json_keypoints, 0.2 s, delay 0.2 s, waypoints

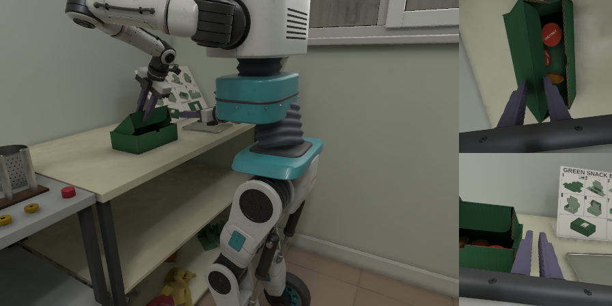R 442 -139 884, 99 -4 -11, -4 -100 -3, 12. L 500 36 910, 51 -1 -86, -86 2 -51, 30. Base. Camera -336 837 1143, 47 -82 -33, -87 -50 -1
{"right": {"points": [322.6, -134.6, 897.5, 442.4, -123.6, 884.8, 441.1, -155.2, 883.7]}, "left": {"points": [438.4, 37.4, 1012.5, 478.7, 36.7, 896.7, 521.6, 35.7, 922.5]}, "base": [0.0, 0.0, 0.000]}

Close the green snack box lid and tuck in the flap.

{"right": {"points": [322.9, -134.2, 897.1, 442.8, -123.4, 884.6, 441.3, -155.0, 883.5]}, "left": {"points": [404.1, 37.7, 967.9, 471.5, 35.9, 865.5, 506.3, 35.3, 900.3]}, "base": [0.3, -0.2, 0.000]}
